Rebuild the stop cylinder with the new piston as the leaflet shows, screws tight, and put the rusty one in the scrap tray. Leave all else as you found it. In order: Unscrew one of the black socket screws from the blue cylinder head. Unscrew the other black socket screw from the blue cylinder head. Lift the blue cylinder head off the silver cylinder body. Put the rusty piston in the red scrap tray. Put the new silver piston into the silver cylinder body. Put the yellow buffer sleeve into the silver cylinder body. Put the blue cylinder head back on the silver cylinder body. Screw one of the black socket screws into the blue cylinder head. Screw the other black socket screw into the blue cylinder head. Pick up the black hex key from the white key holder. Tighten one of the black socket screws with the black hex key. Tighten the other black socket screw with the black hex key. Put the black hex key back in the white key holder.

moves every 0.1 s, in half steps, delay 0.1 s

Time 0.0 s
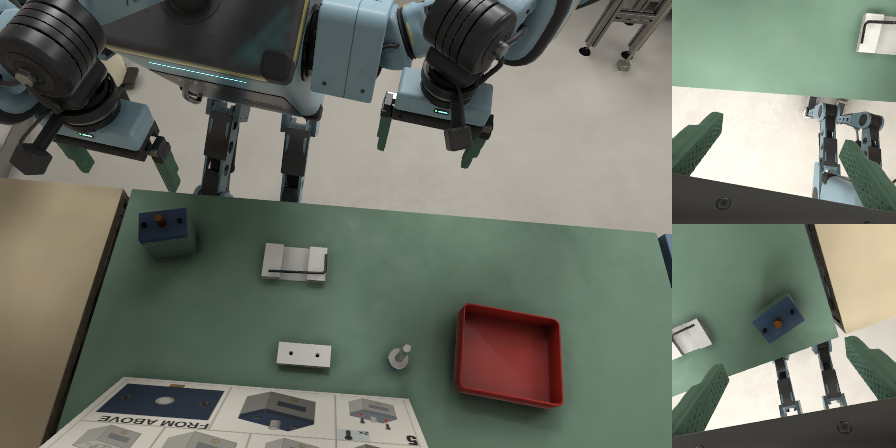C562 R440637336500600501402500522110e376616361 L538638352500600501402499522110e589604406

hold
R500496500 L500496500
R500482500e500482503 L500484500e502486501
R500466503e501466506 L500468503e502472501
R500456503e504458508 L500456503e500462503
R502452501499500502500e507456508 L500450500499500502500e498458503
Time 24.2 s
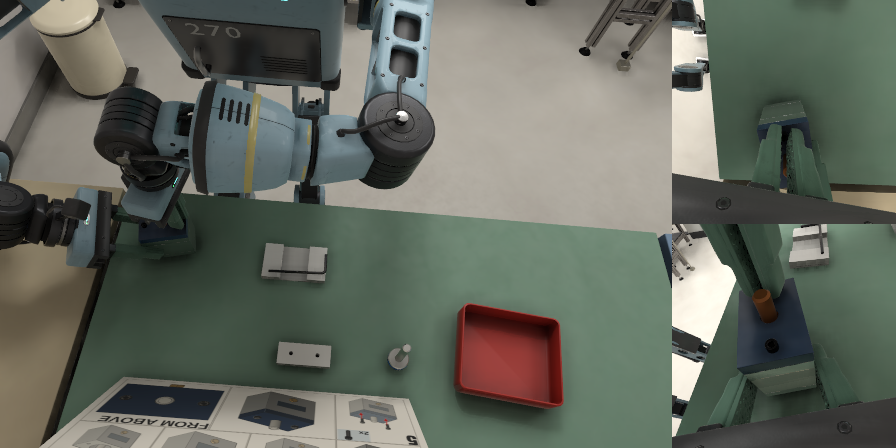C562 R439680334580558515518500402048e344640384 L448666337500600500477500403007e524622343

hold
L500500500500500500506
hold
L500500500500504500500
L500500500502538500500
L500502500502580498500
L500502500502604498500
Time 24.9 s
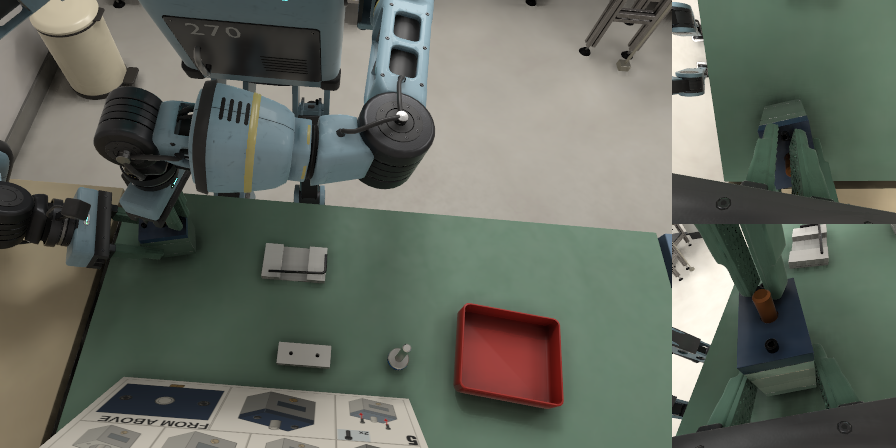C562 R439680334580558514517500402048e344640384 L448666338500600500466500406013e524622343

L500502500502612498500
L500500500500614498500e502492500
L500500500500616498500
L500500500502616498500
L500502500502616498500
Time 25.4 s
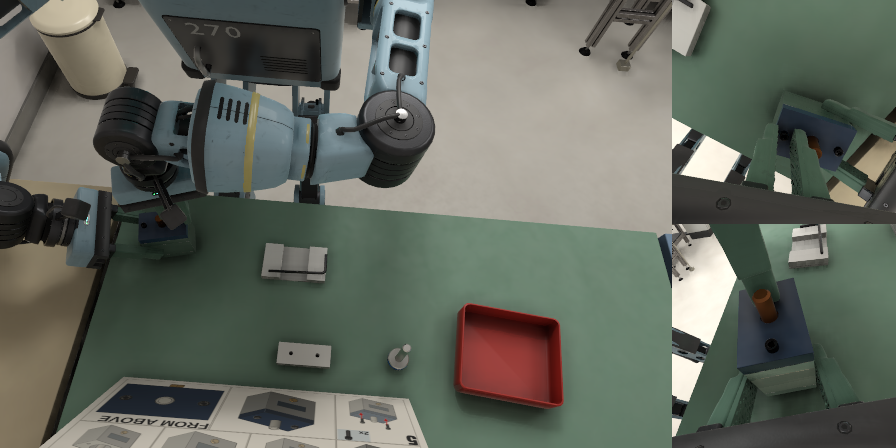C562 R439680334580558514517500402048e344640384 L448666338500600500401500484013e524621343

L500500500502616500500e502492498
L500498500502616498500
L500498500500616498500
L498500500500616500500
L500502500502616498500
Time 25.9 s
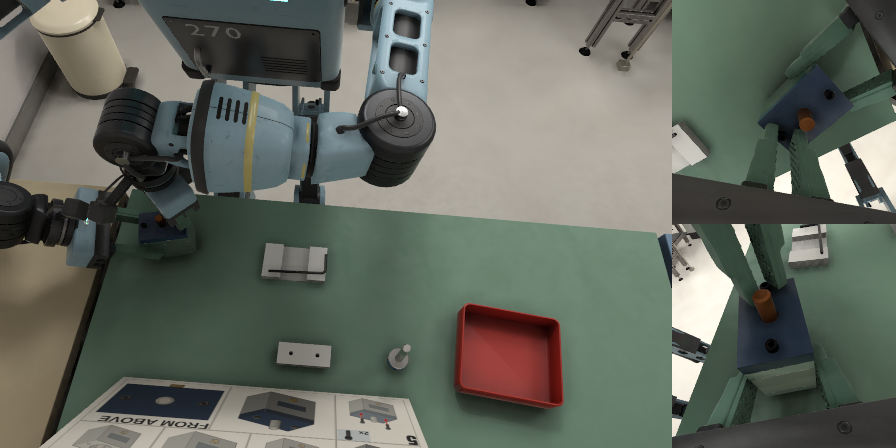C562 R439680334580558514517500401048e344640384 L448666338500600500442500581013e524620343

L500500500502616498500e500494500
L500500500502618498500
L500500498500616498500
L500500500500616498500
L500500500502616500500e502494500
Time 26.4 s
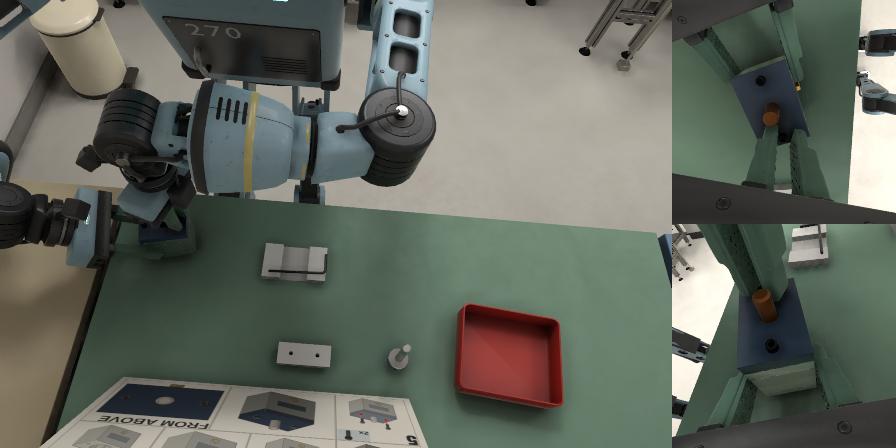C562 R439680334580558514517500401048e344640384 L448666338500600500547499588013e524620343

L500500500502616500500
L500500500500616498500
L500500500500616498500
L500500500502616498500
L500500500502616498500e502494500
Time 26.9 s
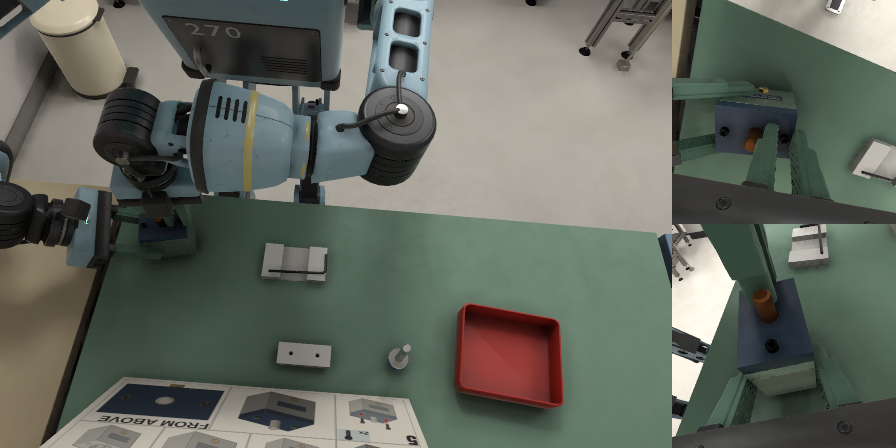C562 R439680334580558514517500401048e344640384 L448666338500600500600500496013e524619343

L500500500502616500500
L500500500502616500500
L500500500500616498500
L500500500500584498500
L500500500500538500493
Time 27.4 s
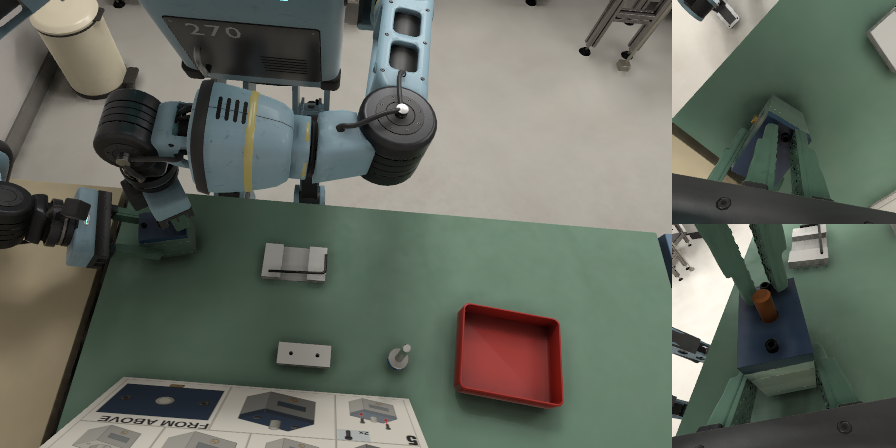C562 R439680334580558514517500401048e344640384 L448666338500600500540500409013e524619343

hold
hold
hold
hold
L500500502500468500500e500494500
L500500502500420500500
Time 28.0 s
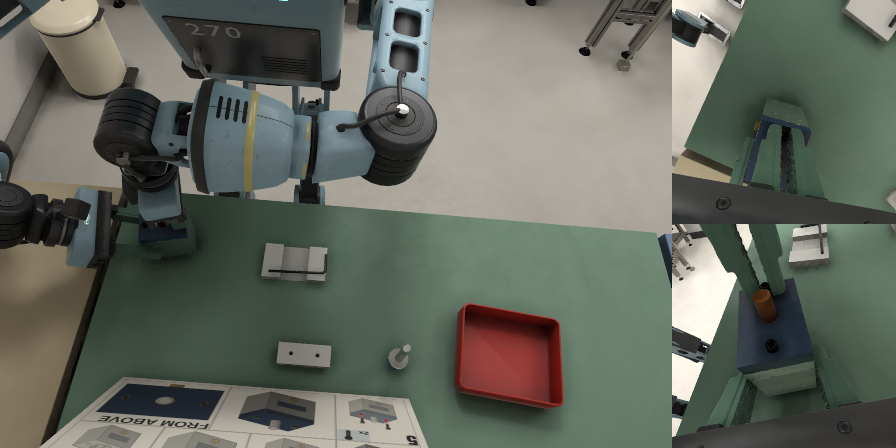C562 R439680334580558515518500402048e344640384 L448666337500600500525500403008e524619343

L500500502500392502500
L500500502500384502500e500500500
L500500502500382502500
L500500502498384502500
L500500502498384500500e498500500
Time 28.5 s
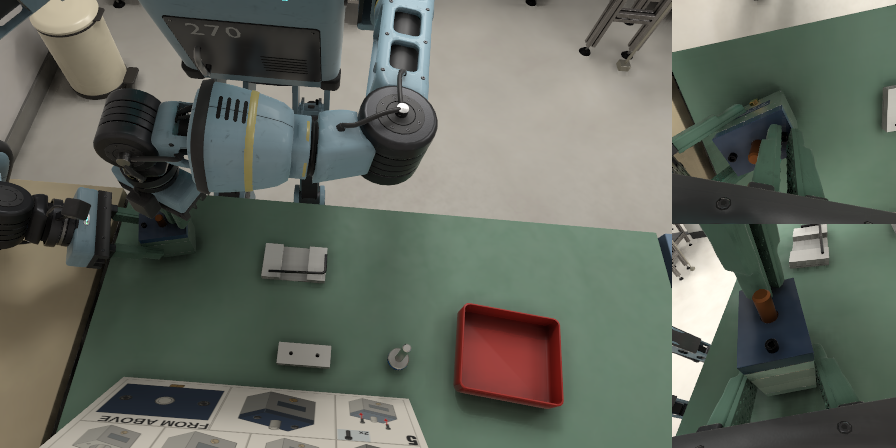C562 R439680334580558515518500402048e344640384 L448666337500600500593500464008e524619343

L500500502500382500500
L500500502500382502500e500500500
L500500502500382502500
L498500502500382502500
L498500502498384502500e500500500
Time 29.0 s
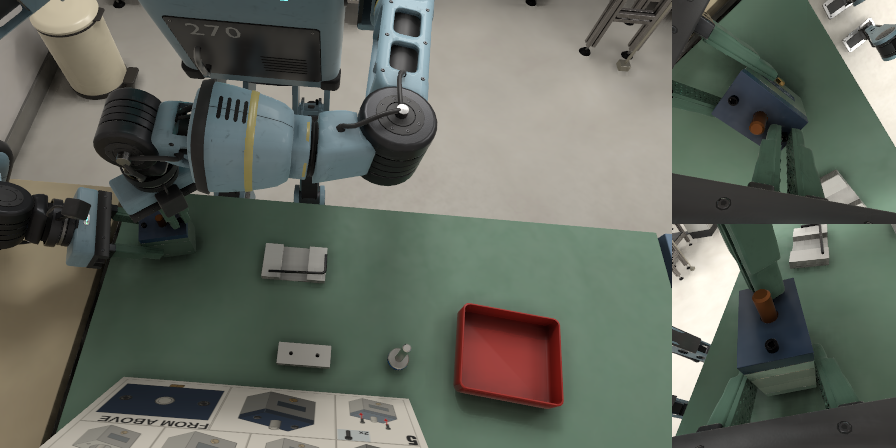C562 R439680334580558515518500402048e344640384 L448666337500600500574500568008e524620343

L498500502498384502500
L498500502500382502500
L500500502500382502500e500500500
L500502502500384502500
L498502502500382502500
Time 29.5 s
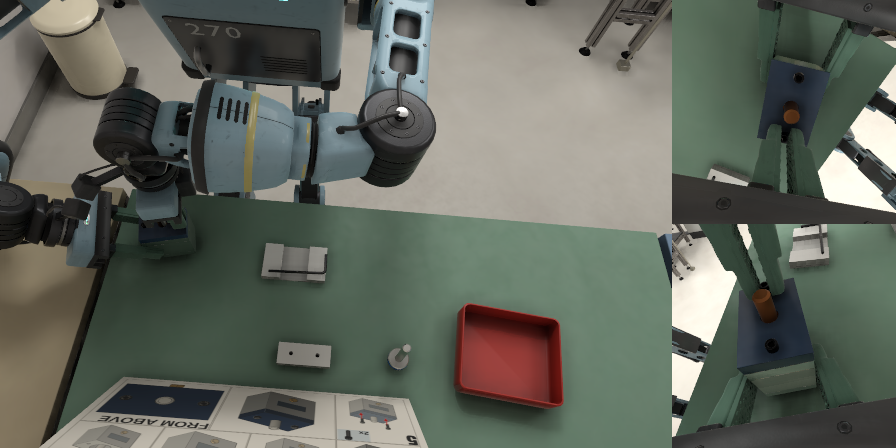C562 R439680334580558515518500402048e344640384 L448666337500600500472500596008e524620343

L498502502500382502500e500502500
L498502502500382502500
L500502502500384502500
L500502502498384502500e500502500
L500502502498384502500
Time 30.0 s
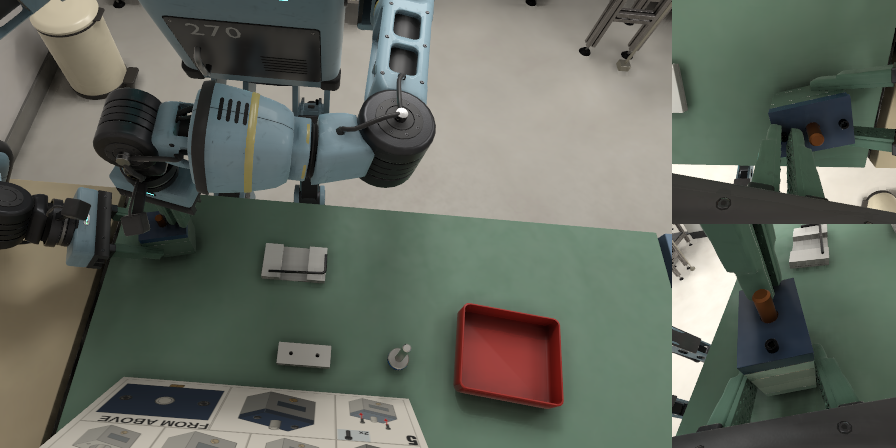C562 R439680334580558515518500402048e344640384 L448666337500600500401500517008e524621343

L500502502500382502500
L500502502500384502500e498502500
L500502502500384502500
L500502502500384502500
L500502502500414502500
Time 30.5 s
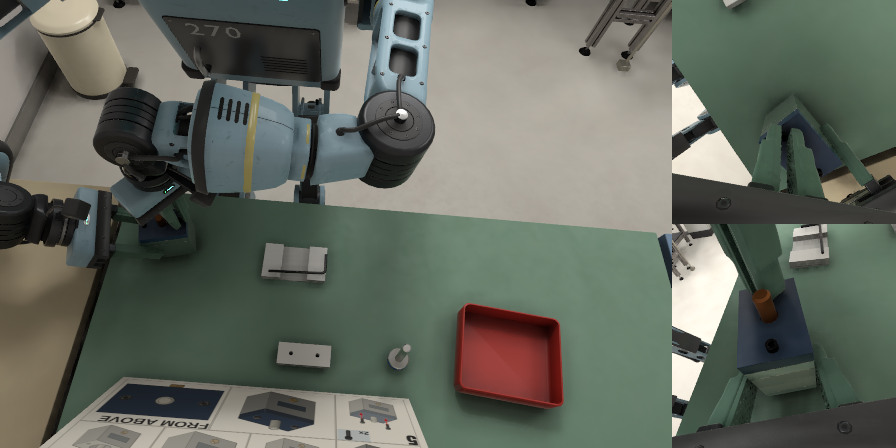C562 R439680334580558515518500402048e344640384 L448666337500600500441500419008e524622343

L500502502500460500500
hold
hold
L500500500500500500500
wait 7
L500500500500500500505
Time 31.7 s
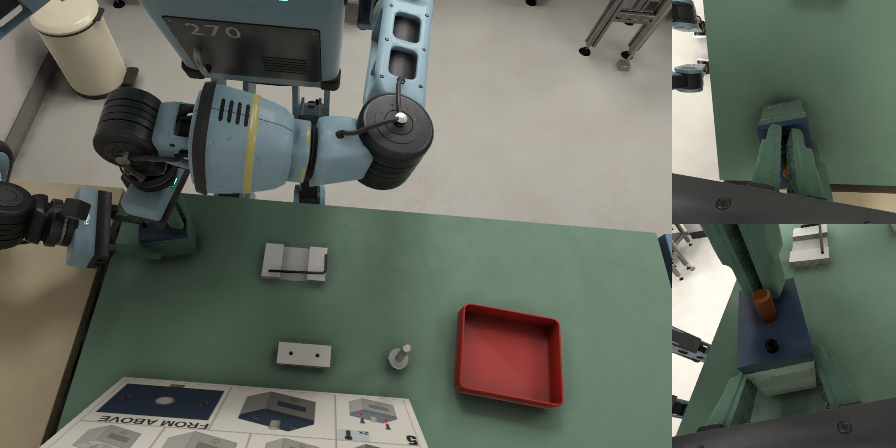C562 R439680334580558515518500402048e344640384 L448666337500600500477500403007e524623343

hold
hold
hold
hold
L500500500502532500500e504478498
L500502500502578500500
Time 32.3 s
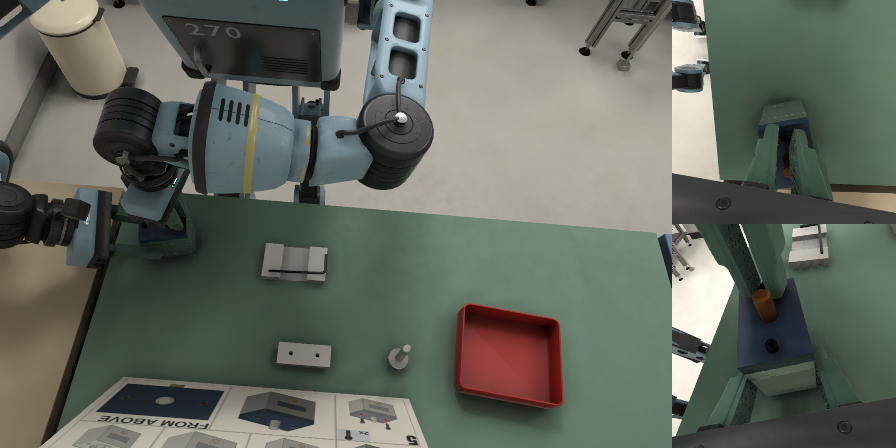C562 R439680334580558514517501402048e344640384 L448666338500600500473500404013e524623343

L500500500502602498500e502488500
L500500500502610498500
L500500500500616500500
L500502500502618500500
L500500500502616498500e498494500
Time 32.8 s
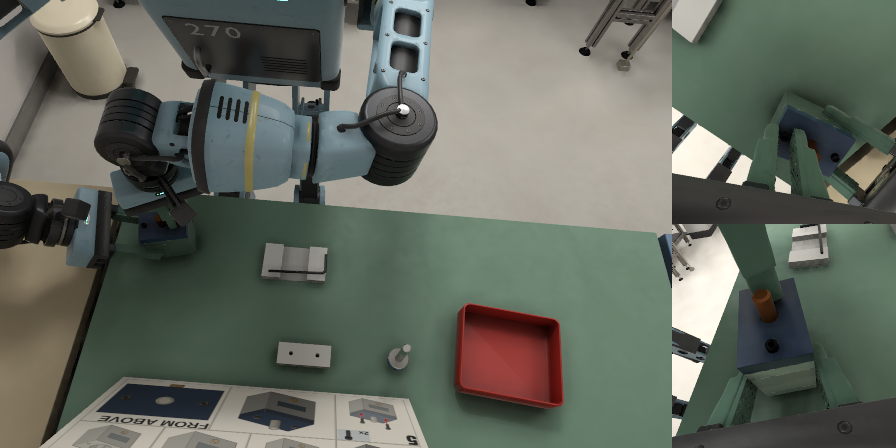C562 R439680334580558514517501402048e344640384 L448666338500600500404500471013e525620343

L498500500500616498500
L500500500500616498500
L500500500502616498500
L500500500502616498500e500496500
L500500500502616498500
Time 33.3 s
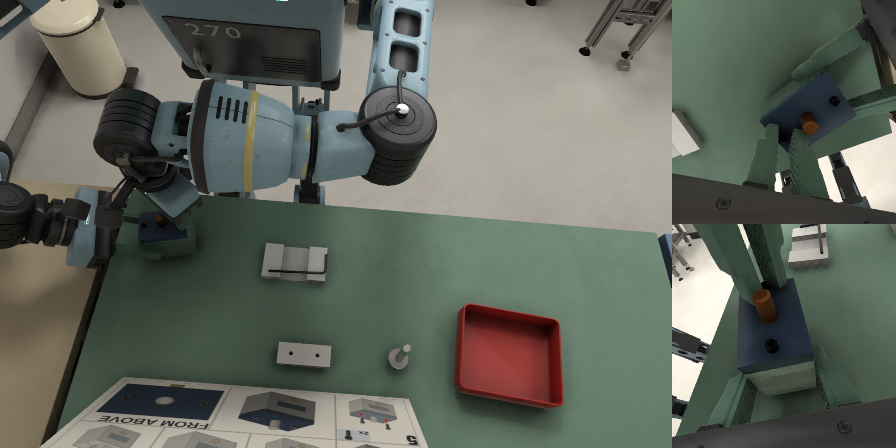C562 R439680334580558514517501401048e344640384 L448666338500600501432500573013e524619343

L500500500500616498500
L500500500500616500500
L500500500502616498500e502496500
L500500500502618498500
L500500500500616498500
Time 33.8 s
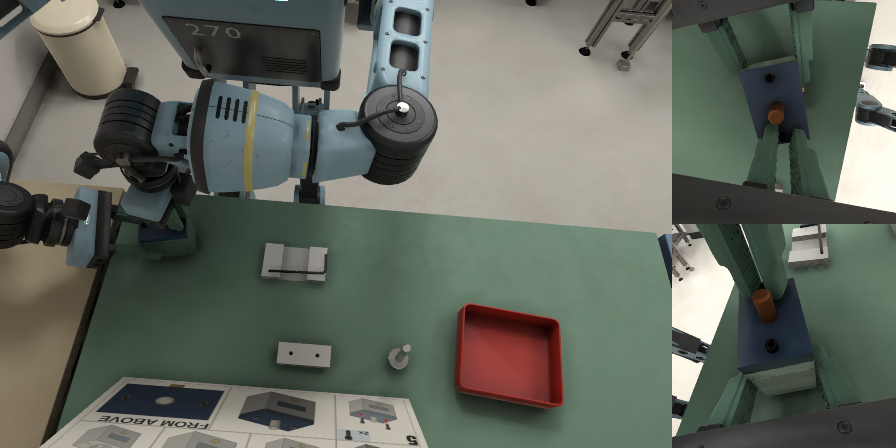C562 R439680334580558514517501401048e344640384 L448666338500600501535499594013e524619343

L500500500500616500500
L500500500502616498500e502496500
L500500500502616498500
L500500500500616498500
L500500500500616500500
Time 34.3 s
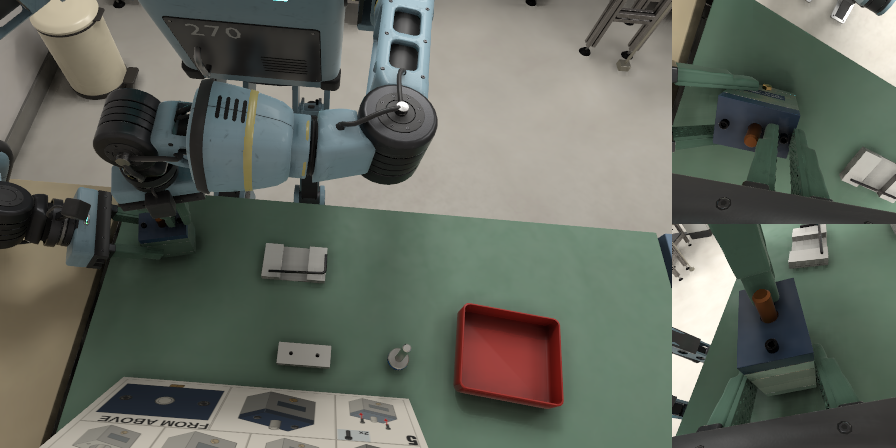C562 R439680334580558514517501401048e344640384 L448666338500600501600500509013e524618343

L500500500502616500500e502496500
L500500500502616498500
L500500500500616498500
L500500500500618500500
L500500500500590500500
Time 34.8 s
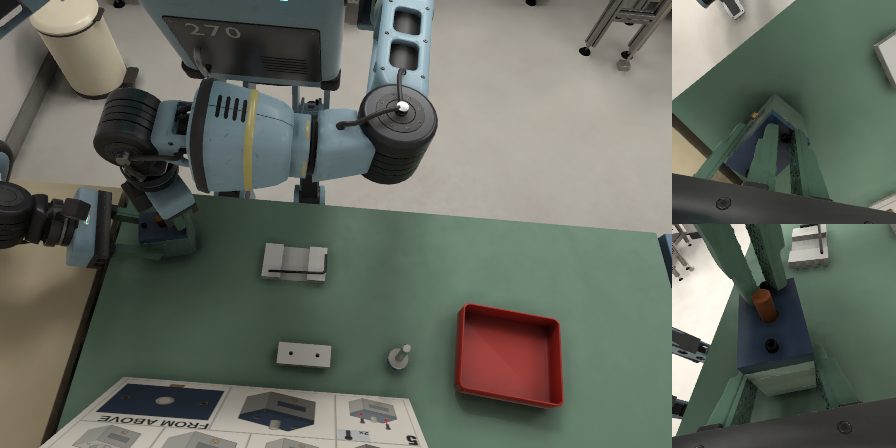C562 R439680334580558514517501401048e344640384 L448666338500600500552500415013e524618343

L500500500500542498500
L500500500500510500494
hold
hold
hold
L500500502502474500500e498494500
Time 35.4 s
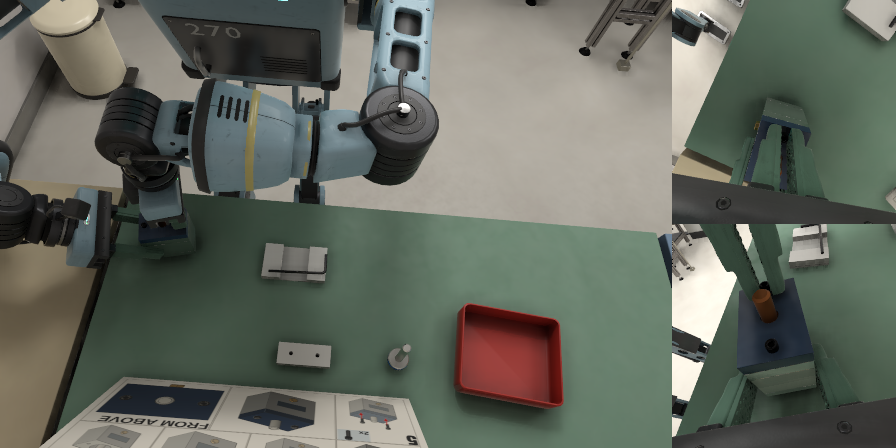C562 R439680334580558515518500402048e344640384 L448666337500600500525500403008e525619343

L500500502500426500500
L500500502500392500500
L500500502500384502500e498498500
L500500500500384502500
L500500500500384502500
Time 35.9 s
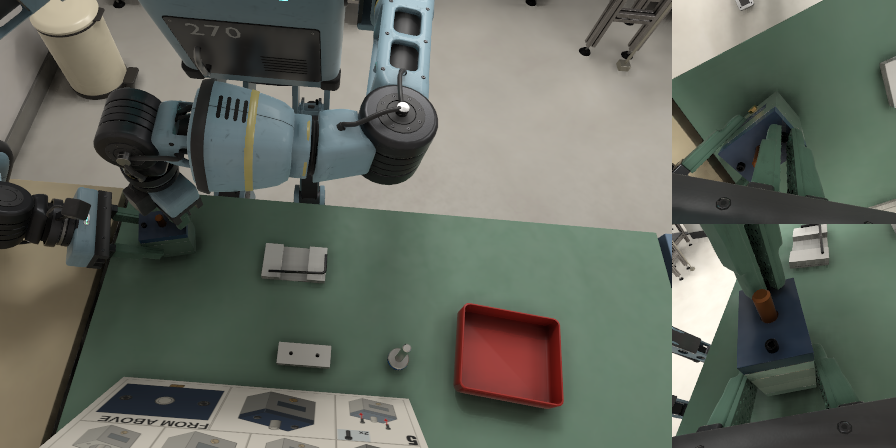C562 R439680334580558515518501402048e344640384 L448666337500600500582500442008e525618343

L500500500498384502500e498500500
L500500500498382500500
L500502502500384500500e498498500
L500502502500384502500
L500502500500384502500
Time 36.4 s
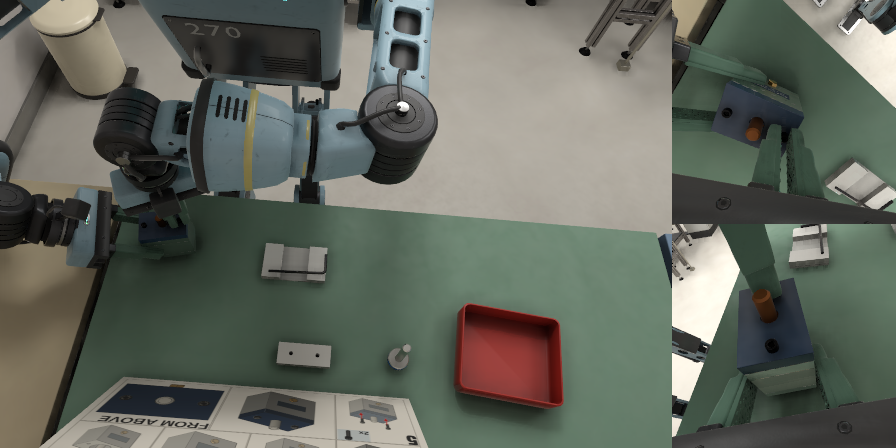C562 R439680334580558515518500402048e344640384 L448666338500600500588500548008e524618343

L500502500500384502500e500500500
L500502500500382502500
L500502500500384502500
L500502502500386500500e498500500
L500502502500384500500
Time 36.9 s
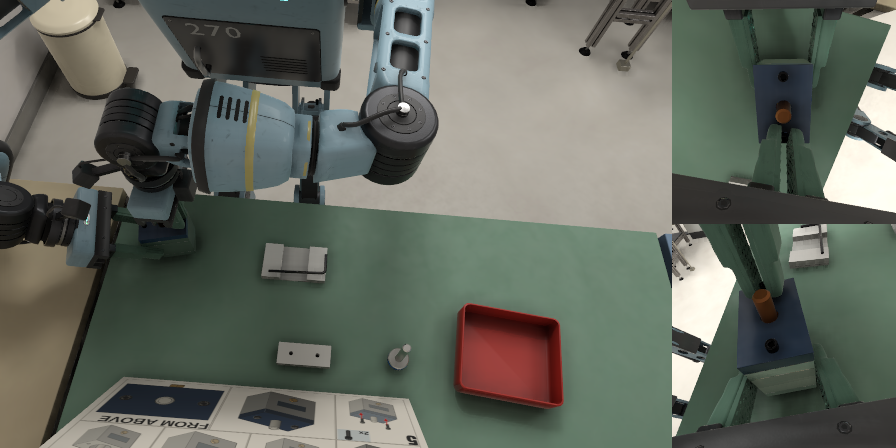C562 R439680334580558515518501402048e344640384 L448666337500600500495500600007e525619343

L500502502498384502500
L500502502498384502500e500500500
L500502502500384502500
L500502502500384502500
L500502502500384502500e500500500
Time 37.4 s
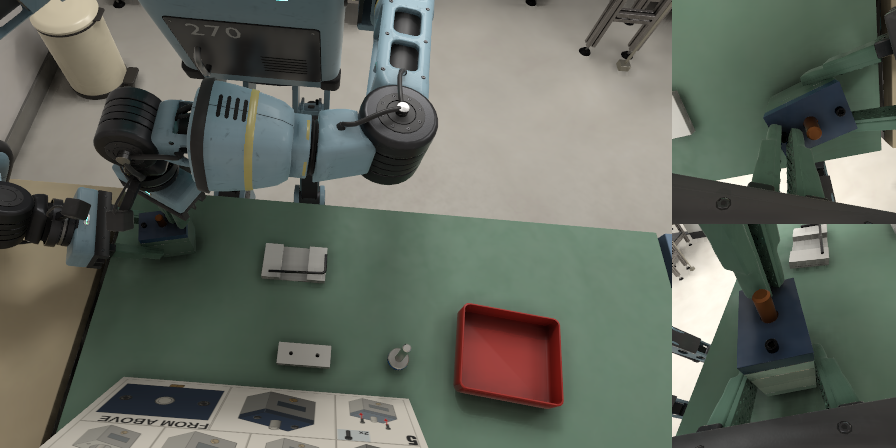C562 R439680334580558515518500402048e344640384 L448666337500600500408500540007e524619343

L500502502500384502500
L500502502500384502500
L498502502500384502500e500502500
L498502502500384502500
L498502502500384502500
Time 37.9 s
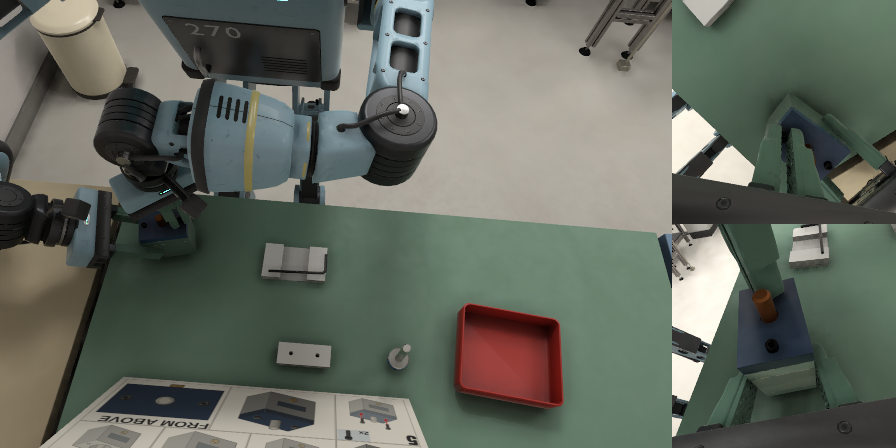C562 R439680334580558515518501402048e344640384 L448666337500600500424500435007e524619343

L500502502500412502500e500500500
L500502502500458502500
hold
hold
L500500500500500500500
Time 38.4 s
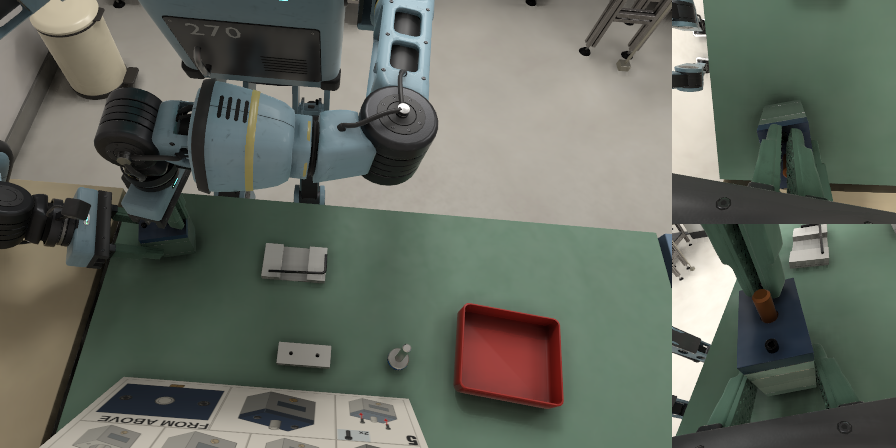C562 R439680334580558515518500402048e344640384 L448666337500600500477500403007e525619343

hold
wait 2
L500500500500500500506
hold
L500500500500504500500
L500500500502536500500
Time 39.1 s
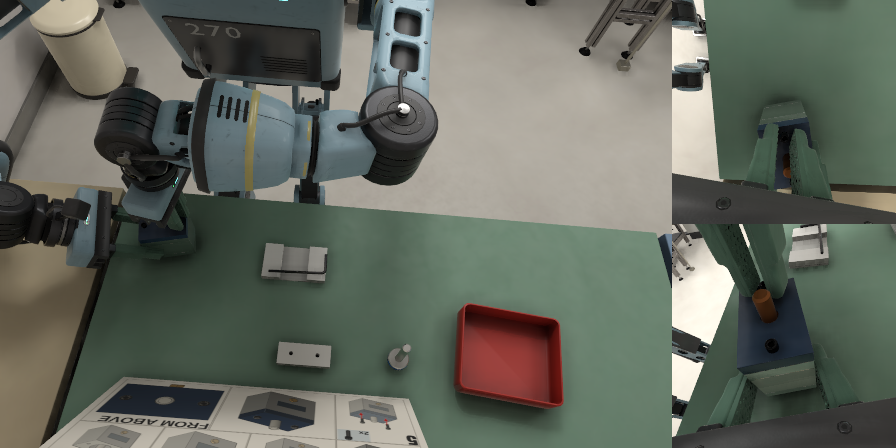C562 R439680334580558514517501402048e344640384 L448666338500600500477500403013e525619343

L500502500502576498500
L500502500500600498500
L498500500500610498500
L500500500502616498500e500494500
L500500500502616498500
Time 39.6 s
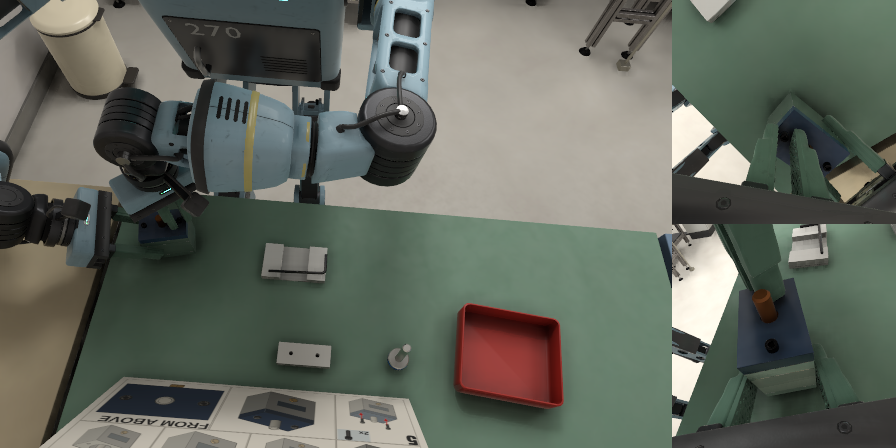C562 R439680334580558514517501402048e344640384 L448666338500600500413500450013e524620343

L500500500500616500500
L500500500502616498500
L500500500502616498500e500494500
L500500500502616498500
L500500500500616498500
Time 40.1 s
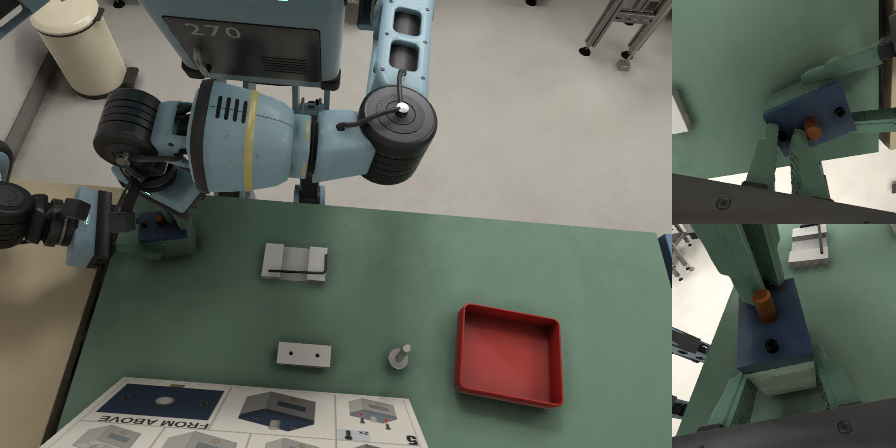C562 R439680334580558514517501402048e344640384 L448666338500600501417500556013e524619343

L500500500500616498500
L500500500502616498500
L500500500502616498500e502494500
L500500500502616500500
L500500500500616498500
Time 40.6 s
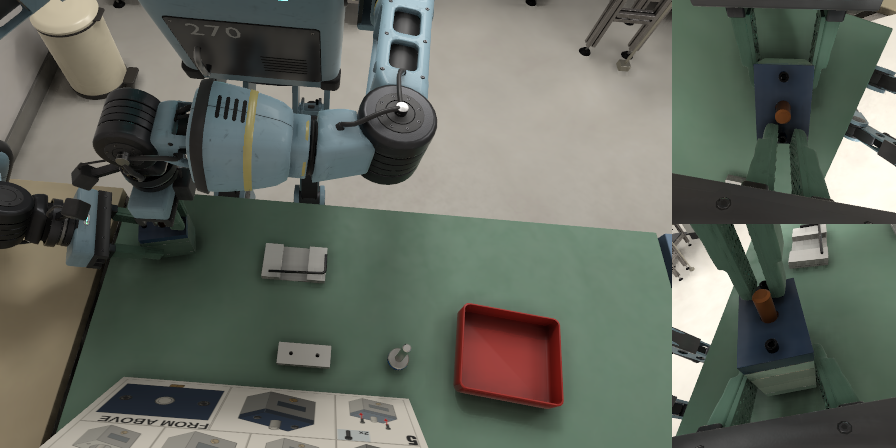C562 R439680334580558514517501401048e344640384 L448666338500600500514500599013e524619343

L500502500500616498500
L500500500502616498500e500496500
L500500498502616498500
L500500500500616500500
L500500500500616500500
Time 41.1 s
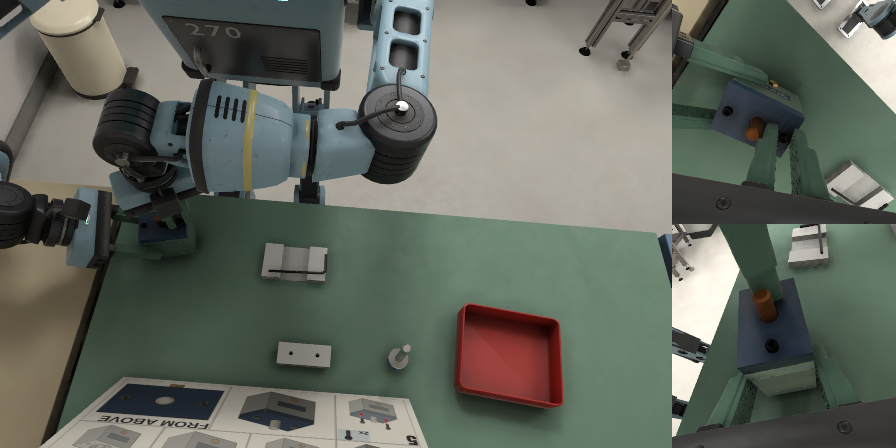C562 R439680334580558514517501401048e344640384 L448666338500600500595500532013e524618343

L500500500502616498500e500494500
L500500500502616498500
L500500500500616498500
L500500500500616498500
L500500500502616498500
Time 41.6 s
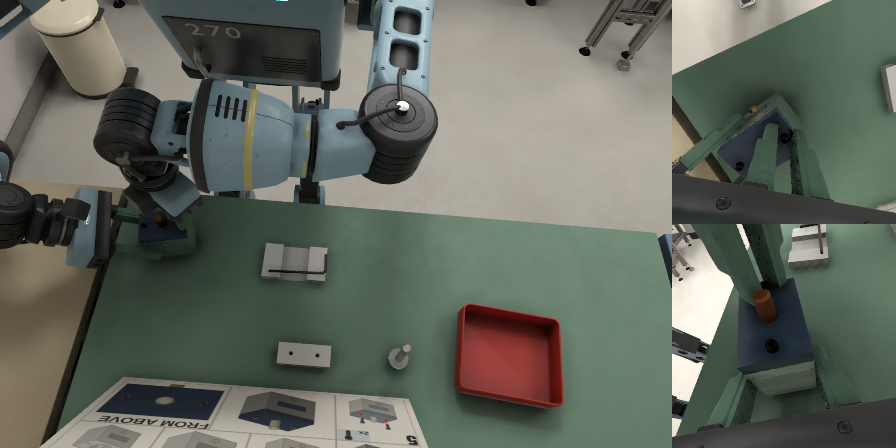C562 R439680334580558514517501401048e344640384 L448666338500600500570500429013e524618343

L500500500502590500500
L500500500500542500500e502494500
L500500500500510500493
hold
hold
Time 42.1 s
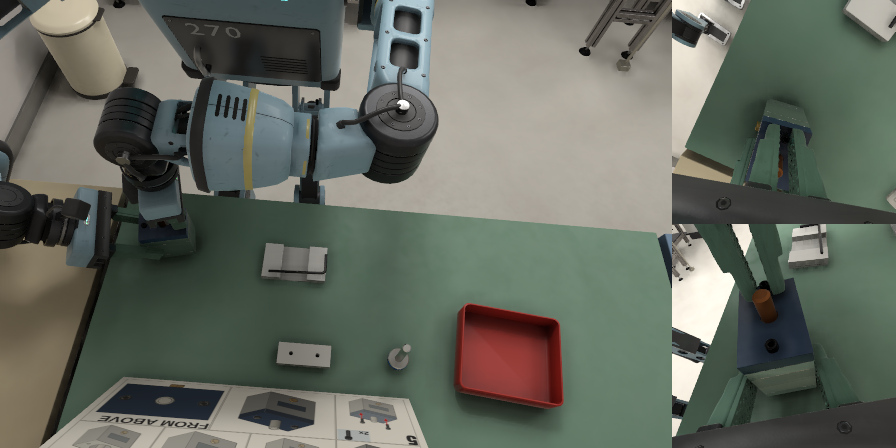C562 R439680334580558515517500402048e344640384 L448666337500600500525500403008e525618343

hold
L498500502500474500500
L498500502500426500500
L500500500500394502500e500500500
L500500500498384502500
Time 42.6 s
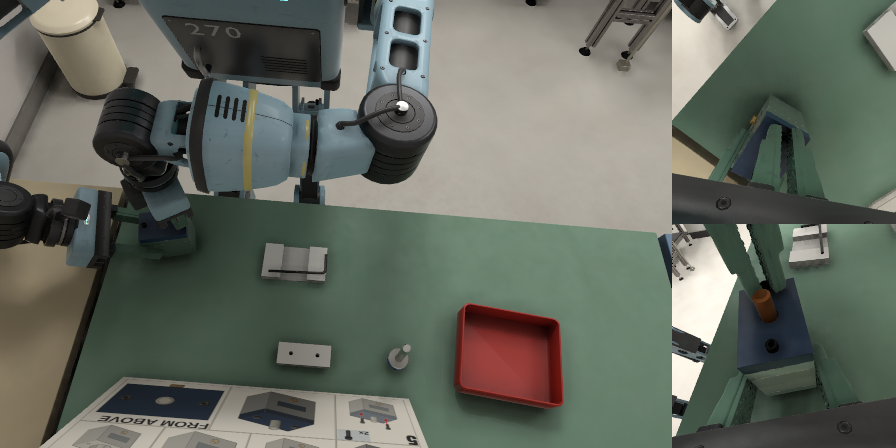C562 R439680334580558515518500402048e344640384 L448666338501600500558500419008e524618343

L500500500498384502500
L500500502498384502500e500500500
L500502502500382502500
L500502500500384502500e500498500
L500502500500384502500
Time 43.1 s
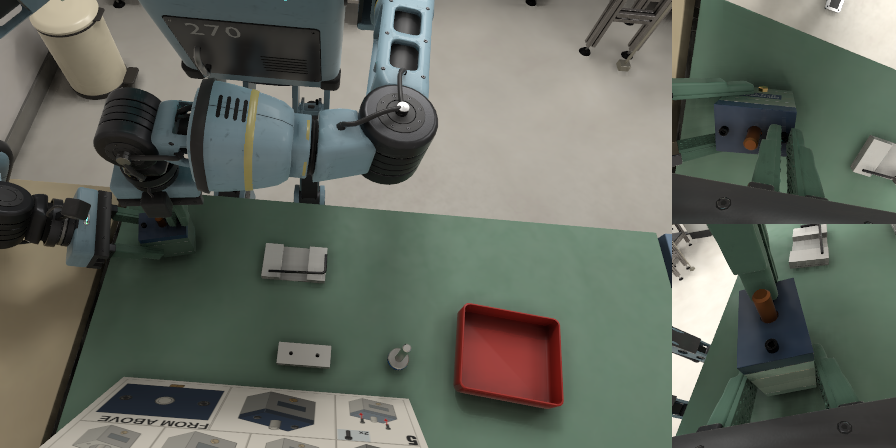C562 R439680334580558515518500402048e344640384 L448666337500600500599500516008e525619343

L500502500498382500500
L500502500498384500500e498500500
L500502502500384502500
L500502502500384502500
L500502502500384502500e500498500
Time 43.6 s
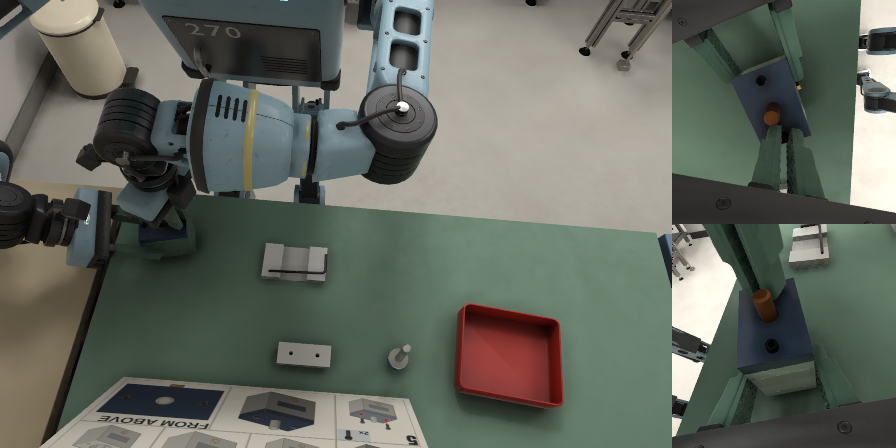C562 R439680334580558515518500402048e344640384 L448666337500600500529500596008e524619343

L500502502498384502500
L500502502498384502500
L500502500500384502500e500502500
L500502500500384502500
L500502502500384502500
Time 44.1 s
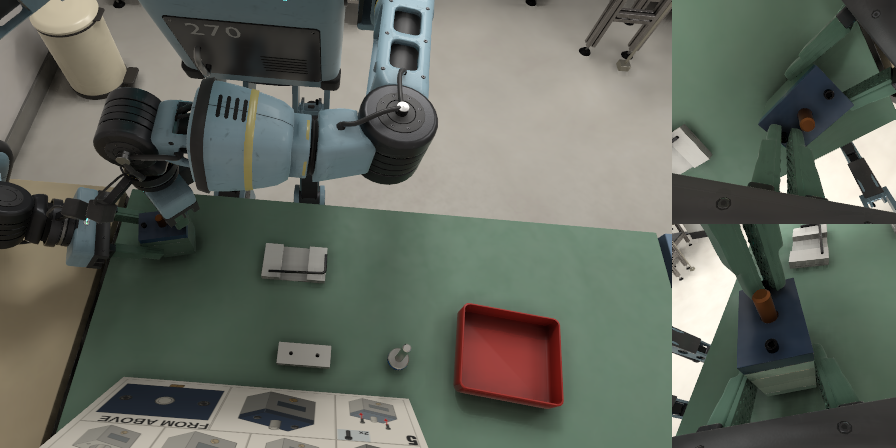C562 R439680334580558515518501402048e344640384 L448666337500600500427500568008e524619343

L500502502500384502500e500500500
L500502502500384502500
L500502502500384502500
L500502502500384502500e498500500
L500502502498384502500
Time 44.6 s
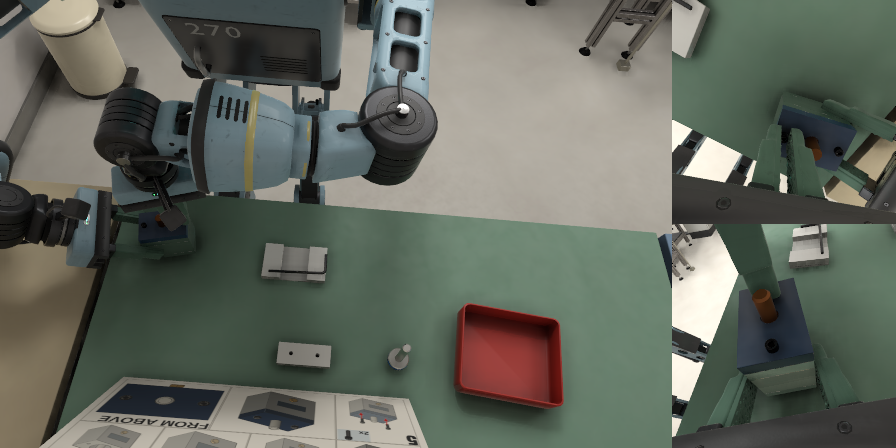C562 R439680334580558515518500402048e344640384 L448666337500600500407500464008e524619343

L500502502498384502500
L500502502500384502500e498502500
L498502500500412502505
L498502500500458500500
hold
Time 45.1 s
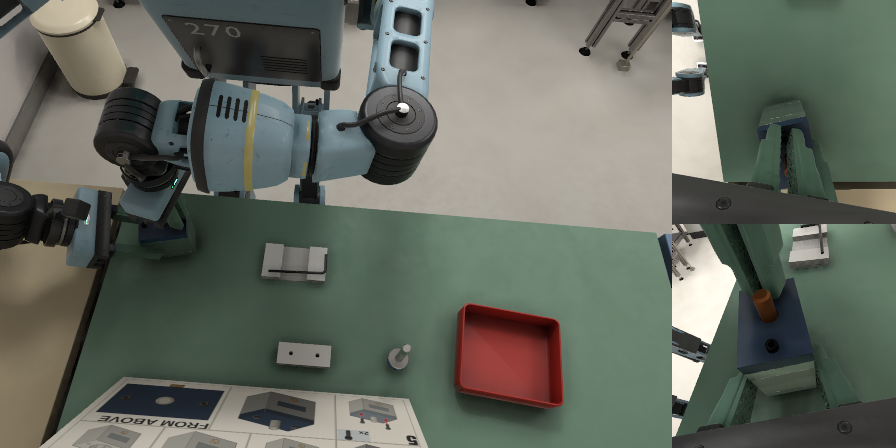C562 R439680334580558515517501402048e344640384 L448666338500600500475500403013e524619343

hold
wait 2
L500492500500534500500
L500484500502570500500
L500478500502592500500
L500474500500606498500
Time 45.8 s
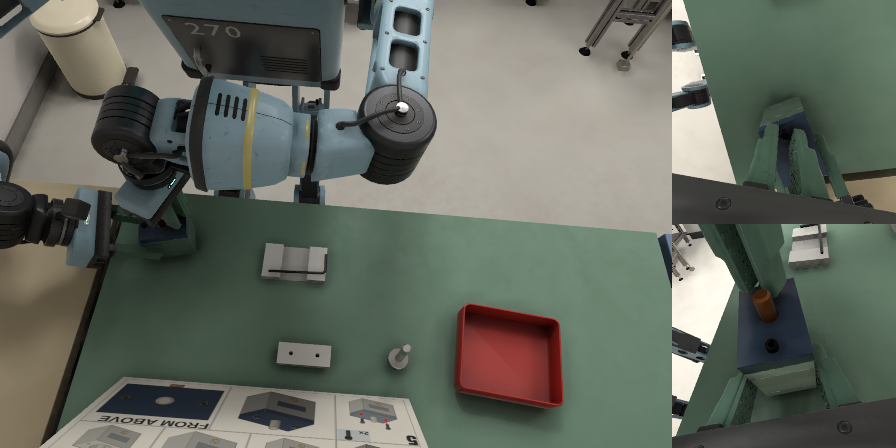C562 R439680334580558514517501402048e344640384 L448664338500600500452500412013e524619343

L500474500500614498500e498480500
L498476500502614498500e498480500
L496482498502614498500
L490490498502614498500
L486496497500612498500
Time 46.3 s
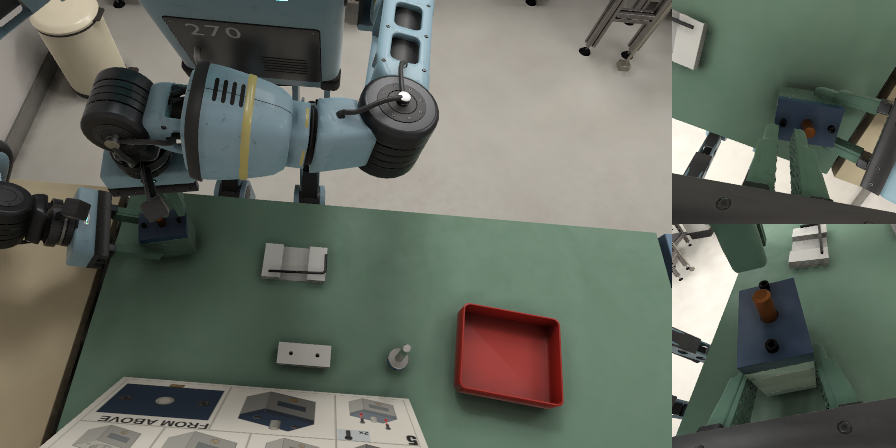C562 R439680334580558514517501402048e344640384 L447658338500600500400500500013e523615343

L486500497500614498500
L486500497502614498500e486496501
L486500497502614498500e486494503
L484500497500614498500e484498503
L484500497500614500500e484500501
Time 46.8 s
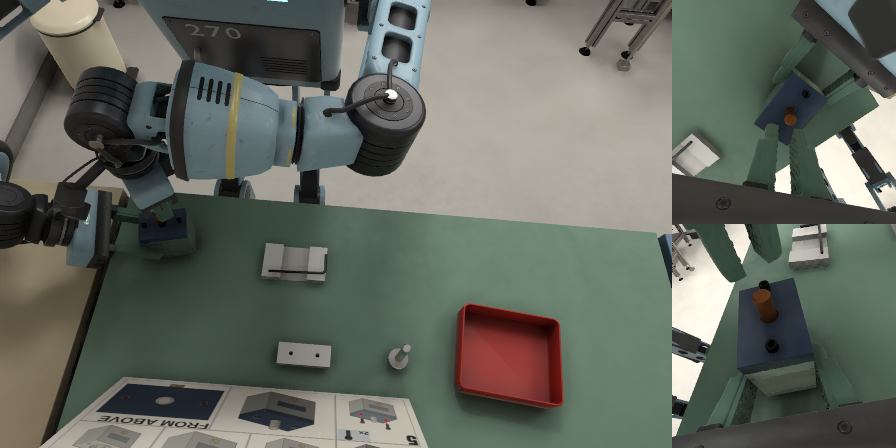C562 R439680334580558514517501402048e344640384 L444657337500600500453500588013e519615344

L484502497502614498500e486502503
L484498495500614498500e484498503
L484500497500612498500e486498503
L486502497502608498500e488500504
L486498497500608500500e488498504
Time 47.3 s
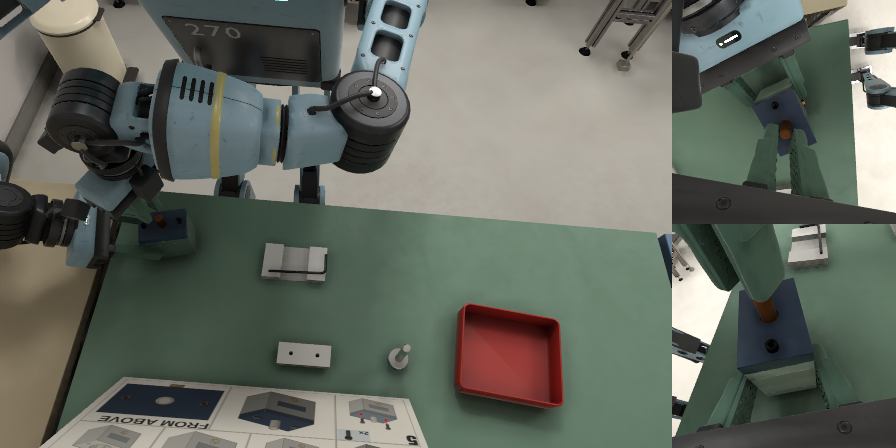C562 R439680334580558514517500401048e344640384 L439658336500600500556500583013e515615345

L486502497500608500500e488500504
L486502497500610498500e486500503
L486502497500614498500e486500503
L490506498500614498500e492502502
L496512500502614498500e498506500
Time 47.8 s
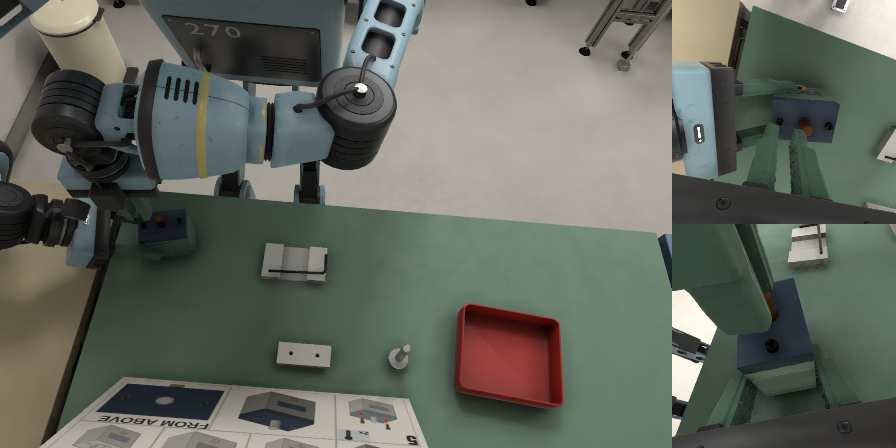C562 R439680334580558514517500401048e344640384 L435658335500600500600500492013e511614346

L500516500502614498500e502510500
L500516500500614500500e504508498
L500516500500600500500e504506498
L502514500500578498500
L500506500500548498500
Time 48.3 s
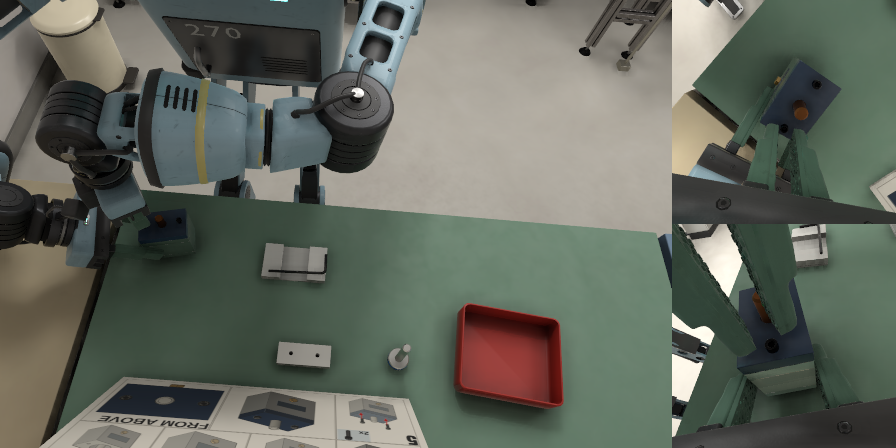C562 R439680334580558514517501401048e343640384 L435662335500600500542500409013e511616345

hold
hold
hold
L500506500
L500512500
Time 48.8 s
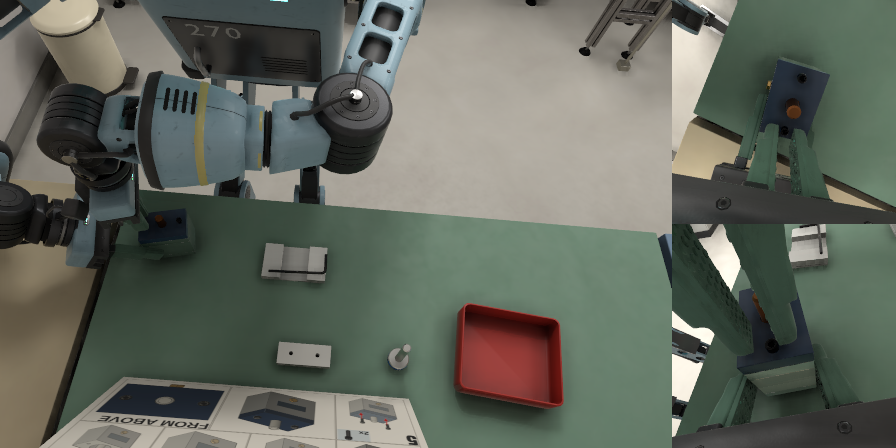C562 R439680334580558514517500401048e343640384 L435663335500600500522500403013e511617346

L502516500
L502514500500500502500
L500508500
L500502500500500500494
hold
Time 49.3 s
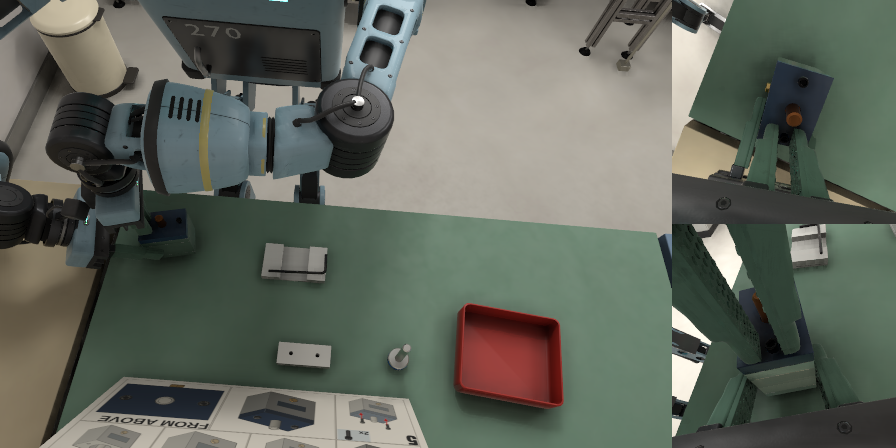C562 R439680334581558514517501401048e343640384 L435666335499600500522500403013e511619345

hold
hold
L498500500500492500500
L498500500500452500500
L500500500500408502500
L500500500500388502500e502500500
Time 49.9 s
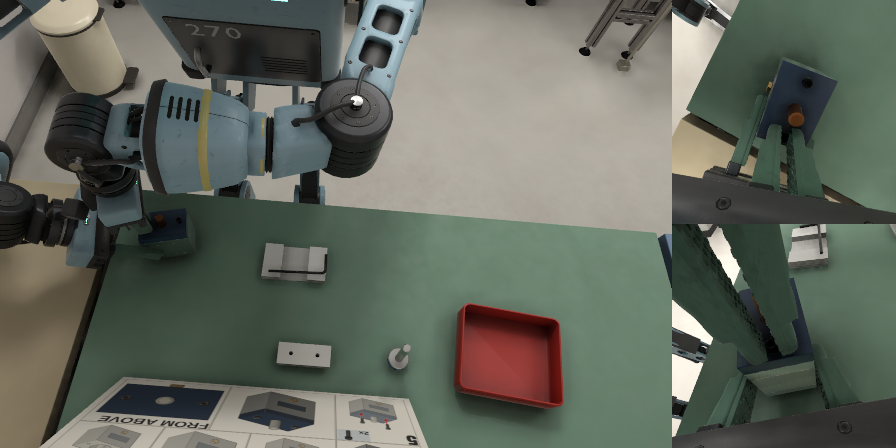C562 R439680334580558514517501401048e343640384 L435666335500600500538500407008e511619346

L500500500500384502500
L500500500498384502500
L500500500498384502500e500500500
L502500500500382502500
L502500500500382502500
